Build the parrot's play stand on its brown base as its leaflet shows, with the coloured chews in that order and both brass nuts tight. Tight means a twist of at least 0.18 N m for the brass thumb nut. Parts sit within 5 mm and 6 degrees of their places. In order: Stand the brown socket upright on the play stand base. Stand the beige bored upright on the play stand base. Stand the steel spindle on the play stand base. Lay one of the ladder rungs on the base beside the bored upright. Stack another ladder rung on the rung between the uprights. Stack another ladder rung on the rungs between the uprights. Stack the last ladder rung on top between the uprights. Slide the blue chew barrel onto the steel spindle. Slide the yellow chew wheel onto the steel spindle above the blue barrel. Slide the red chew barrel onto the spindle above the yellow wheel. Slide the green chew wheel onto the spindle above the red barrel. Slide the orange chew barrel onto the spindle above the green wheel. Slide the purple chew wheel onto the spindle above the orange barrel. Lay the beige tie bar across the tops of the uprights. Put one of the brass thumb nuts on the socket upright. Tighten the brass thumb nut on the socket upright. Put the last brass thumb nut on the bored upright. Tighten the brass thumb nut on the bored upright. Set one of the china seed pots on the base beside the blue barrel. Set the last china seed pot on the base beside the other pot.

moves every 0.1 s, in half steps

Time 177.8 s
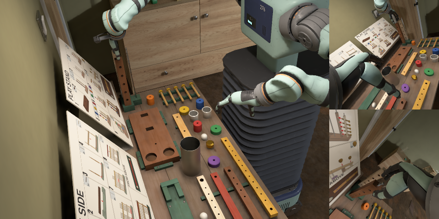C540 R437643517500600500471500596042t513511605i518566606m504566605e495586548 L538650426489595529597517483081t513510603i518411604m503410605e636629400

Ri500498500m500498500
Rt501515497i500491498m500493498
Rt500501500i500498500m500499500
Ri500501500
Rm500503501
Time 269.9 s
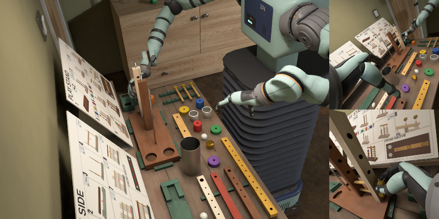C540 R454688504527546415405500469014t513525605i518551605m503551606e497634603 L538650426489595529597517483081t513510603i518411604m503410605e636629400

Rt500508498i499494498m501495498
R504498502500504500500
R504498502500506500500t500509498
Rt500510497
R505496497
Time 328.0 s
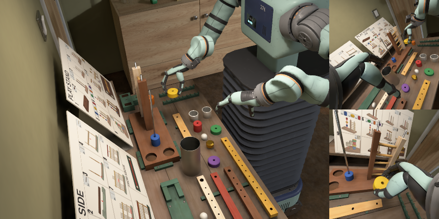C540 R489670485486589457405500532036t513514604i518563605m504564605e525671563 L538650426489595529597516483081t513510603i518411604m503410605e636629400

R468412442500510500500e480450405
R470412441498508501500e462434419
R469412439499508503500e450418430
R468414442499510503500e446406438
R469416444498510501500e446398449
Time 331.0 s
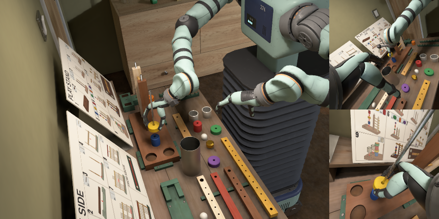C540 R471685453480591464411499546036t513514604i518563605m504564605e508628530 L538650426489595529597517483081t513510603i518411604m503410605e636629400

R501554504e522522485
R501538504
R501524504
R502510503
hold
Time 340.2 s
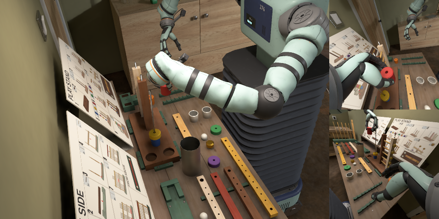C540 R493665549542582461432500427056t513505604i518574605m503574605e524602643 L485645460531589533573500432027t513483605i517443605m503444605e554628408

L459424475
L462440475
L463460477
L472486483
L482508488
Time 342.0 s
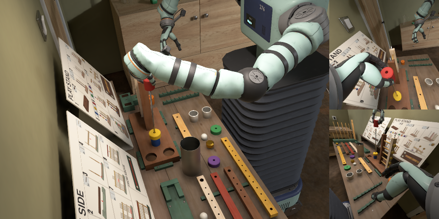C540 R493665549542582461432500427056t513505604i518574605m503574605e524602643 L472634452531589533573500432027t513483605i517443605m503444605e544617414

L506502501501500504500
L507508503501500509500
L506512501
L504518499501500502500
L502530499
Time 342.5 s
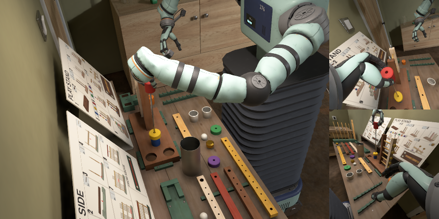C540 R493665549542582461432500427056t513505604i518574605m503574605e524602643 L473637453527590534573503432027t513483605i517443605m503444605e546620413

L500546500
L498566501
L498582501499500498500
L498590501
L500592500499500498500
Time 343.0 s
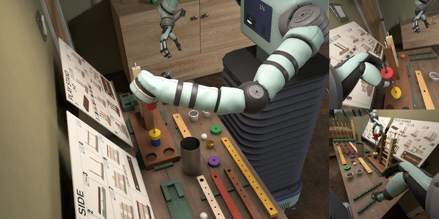C540 R493665549542582461432500427056t513505604i518574605m503574605e524602643 L472657453528590533573502432027t513483605i517443605m503444605e547630416

L500594500
L498592501499500498500
L498578501
L500562500
L500546500
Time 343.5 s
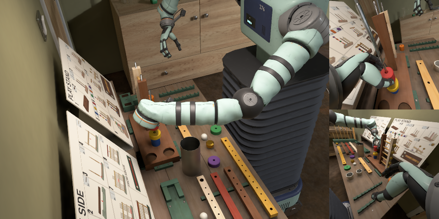C540 R493665549542582461432500427056t513505604i518574605m503574605e524602643 L471681453530589533573501432027t513483605i517443605m503444605e546640423

L500528500
L503512501
L503500501
hold
hold
L502498499t500492498i500507498m500502499
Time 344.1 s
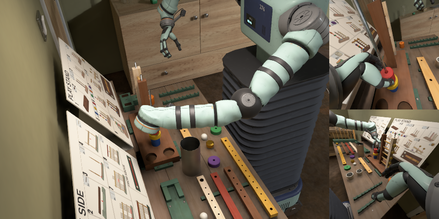C540 R493665549542582461432500427056t513505604i518574605m503574605e524602643 L471685453530590533573501432027t513483605i517443605m503444605e545641424

Lt500497500i500502500m500501500
Lt500501500i500499500m500499500
Lt500501500i500498500m500498500
Lt500501500i500498500m500498500
L501496497t500502500i500498500m500497500
L490482485t500505500i500493500m500493500
L478468471t500509500i500488500m500488500
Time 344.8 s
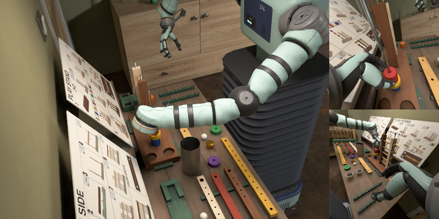C540 R493665549542582461432500427056t513505604i518574605m503574605e524602643 L468683451530589533573501432039t512488605i518437606m503437605e544640425

L482462462t500513500i500484500m500484500
L492460460i500487500m500487500
L517464457t500505500
L543468457
L565468454
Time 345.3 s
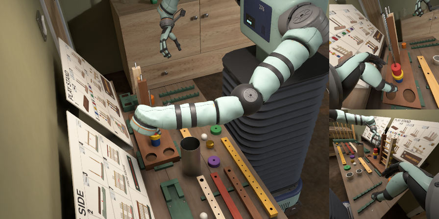C540 R493665549543582461432500427056t513505604i518574605m503574605e524602643 L472674440529590533573501432064t512499605i518422606m503423605e545634420

L577466450502500499500
L582474461
L585486479
L584502506
L581518530
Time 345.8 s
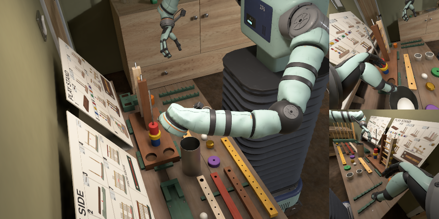C540 R493665549542582461432500427056t513505604i518574605m503574605e524602643 L492670434529590533574501432064t512499605i518422606m503422605e567639405

L574532549
L569540562
L567544568
L567544571
L567544571501500497500
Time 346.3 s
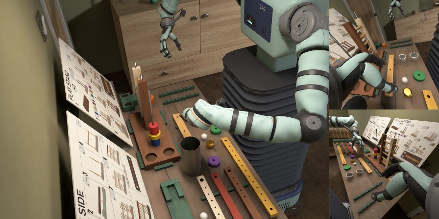C540 R493665549543582461432500427056t513505604i518574605m503574605e524602643 L512683452530590533574500432064t512499605i518422606m503422605e584648403

L569544570
L567542568e547540519
L564540566
L551542555
L540544541
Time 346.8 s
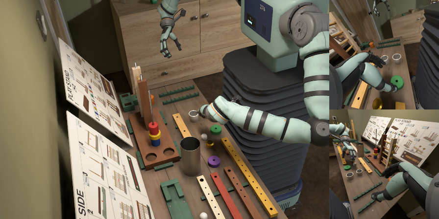C540 R493665549542582461432500427056t513505604i518574605m503574605e524602643 L528695469531589533574500432064t512499605i518422606m503422605e596658408

L527546525
L515544512
L507528503
L503508501
hold
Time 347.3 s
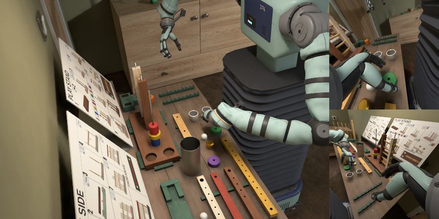C540 R493665549542582461432500427056t513505604i518574605m503574605e523602643 L530703472531589533573500432064t512499605i518422606m503422605e600662412

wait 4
L500498500
hold
L500496500
hold
L502498499
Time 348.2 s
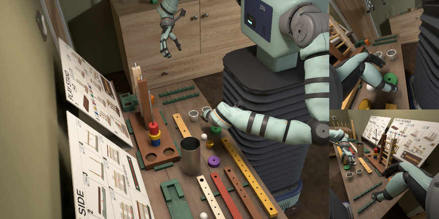C540 R493665549542582461432500427056t513505604i518574605m503574605e523602643 L530703472531589533573500432064t512499605i518422606m503422605e599662412

L502500499t500499500i500501500m500503500
L502508499t500496500i500503500m500505500
L502518499m500505500
L502522499t500496500i500503500m500505500
L502522499t500497500i500503500m500505500e503514515
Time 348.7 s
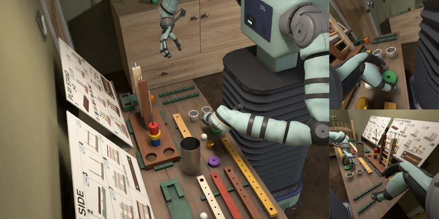C540 R493665549542582461432500427056t513505604i518574605m503574605e523602643 L530707472531589533573500432056t512495605i518425606m503428605e600664413

L500520500502502499500t500497500i500503500m500505500
L500520500t500497500i500503500m500505500
Lt500497500i500503500m500505500
Lt500496500i500503500m500505500
L503498501i500504500m500505500
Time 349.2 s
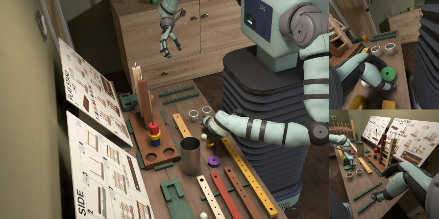C540 R493665549542582461432500427056t513505604i518574605m503574605e523602643 L529711472532589534573500431047t513492605i518429606m503435605e599666415

Lt500496500i500504500m500505500
Lt500496500i500504500m500505500
Lt500501500i500505500m500499500
Li500505500m500499500
Li500506500
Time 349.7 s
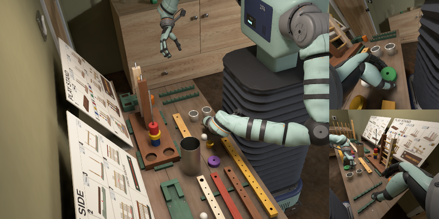C540 R493665549542582461432500427056t513505604i518574605m503574605e523602643 L529711472532589534573500431041t513490605i518436606m503438605e600666416

Li500506500
L502494499t500499500i500502500m500501500
L502472499t500494499i500503499m500502499
L499448498t501489499i500505498m500503499
L493432497t501487499i500507498m500504499
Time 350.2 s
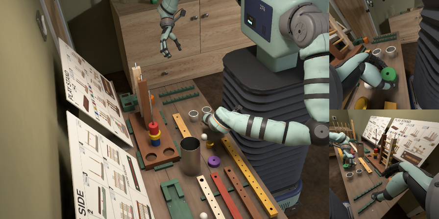C540 R493665549542582461432500427056t513505604i518574605m503574605e523602643 L529705472531589533573500432038t512490604i518439605m503439605e599663413

L482422495
L466418489500500500500t501488499i499509499e458468477
L453420484m500504499e446468481
L444420482e439462481
L439420481e435460486
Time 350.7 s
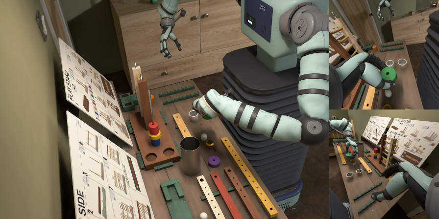C540 R493665549543582461432500427056t513505604i518574605m503574605e523602643 L519684468531589533573500432037t513489605i517439606m503440605e587654406

L439420481
L439422481
L439422481
L439420481
L439420481
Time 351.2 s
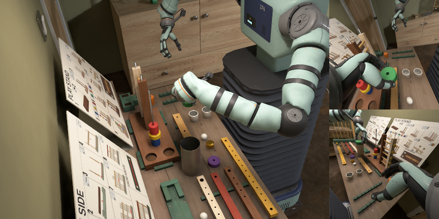C540 R493665549542582461432500427056t513505604i518574605m503574605e524602643 L501663463532589533573500431037t513489605i517439606m503440605e569641405

L439422481
L441422480
L441422480
L442426481
L444436482
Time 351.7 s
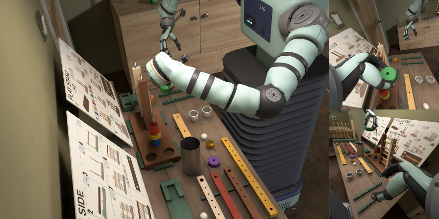C540 R493665549542582461432500427056t513505604i518574605m503574605e524602643 L484642457532589533573500431037t513489605i517439606m503440605e553626408

L446452484
L451470485
L463494489
L478512493
L492514496
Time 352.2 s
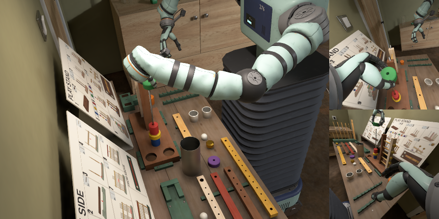C540 R493665549542582461432500427056t513505604i518574605m503574605e524602643 L472637453532589533573500431037t513489605i517439606m503440605e543619415

hold
hold
hold
hold
hold
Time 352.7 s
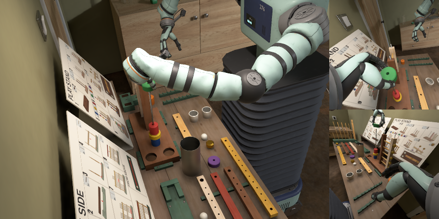C540 R493665549542582461432500427056t513505604i518574605m503574605e524602643 L471638453531589533573500432037t513489605i517439606m503440605e543619415

L503502501499500506500
L503506501498500508500
L503512501t500488499i500509498
L503518501
L502530499
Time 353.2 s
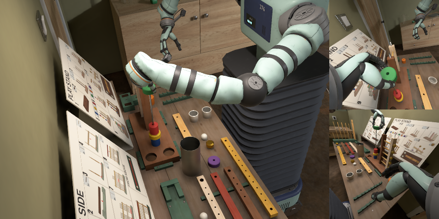C540 R493665549542582461432500427056t513505604i518574605m503574605e524602643 L471641453528590532573502432037t512489605i518440606m503440605e544622415

L502546499
L502568499
L499584498
L499592498502500499500
L500592500
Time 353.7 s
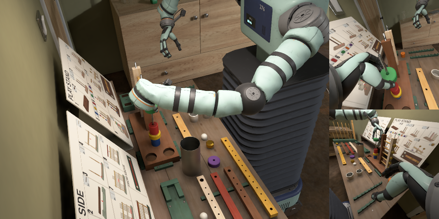C540 R493665549542582461432500427056t513505604i518574605m503574605e524602643 L470664453529590533573502431037t512489605i518440606m503440605e545632418

L500580500499498498500
L502566499
L502546499
L501528497
L502512499
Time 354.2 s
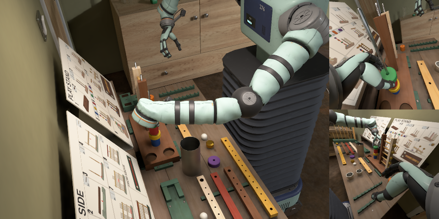C540 R493665549542582461432500427056t513505604i518574605m503574605e524602643 L470678453530590533573501432037t512489605i518440606m503440605e545639423

hold
hold
R493506490507500507500t500501500i500499500m500499500 L502500499t500494499i500504499m500501500
R485514481514500514500 Lt501500500i500501500m500501500
R477518472519500521500 Lt500501500i500499500m500499500
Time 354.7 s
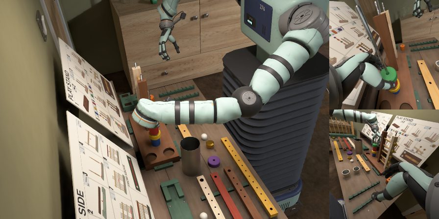C540 R491668547537587467432501426055t513506604i518573605m503573605e521603641 L470679453530590533573501432038t513491605i518439606m503440605e545639423

R472522469522500526500 Lt500501500i500498500m500498500
R469524468526500528500e458540466 Lt500502500i500498500m500497500
R469524468526502528500e458544463 L501494497t500503500i500497500m500497500
R469524468525502529500 L491482487t500507500i500489500m500490500
R470526467525500529500 L479468473i500489500m500489500
